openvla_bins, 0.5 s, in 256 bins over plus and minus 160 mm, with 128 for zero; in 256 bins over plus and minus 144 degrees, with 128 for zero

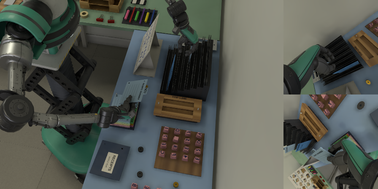R -49 20 1305, 21 -71 67, 33 70 64, 0, tips 15 40 125, 24 55 125, 6 55 125, -10 42 56, -22 41 51. L 195 -199 1363, -23 57 79, -95 -29 -8, 15, tips 15 -32 124, 24 -62 126, 6 -62 125, -10 -40 66, -22 -39 59. Base. Camera 1184, 0 -61 -79

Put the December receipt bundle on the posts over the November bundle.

91 158 129 130 116 138 1 128 128 128 128 128 128 128 128 128 128 128 128 128 128 128 168 85 170 126 138 121 41 128 128 128 128 128 128 128 128 128 128 128 128 128 128 128 128 128 128
